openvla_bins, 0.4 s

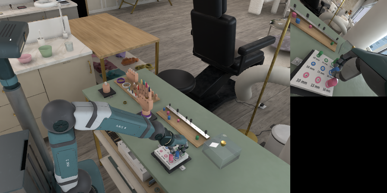R 147 257 1005, 5 80 60, 92 -27 27, 11, tips 15 33 124, 24 58 125, 6 60 125. Camera 870, -1 -81 -59

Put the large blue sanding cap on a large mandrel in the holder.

128 118 126 128 125 126 57 127 118 130 129 135 129 128 136 130
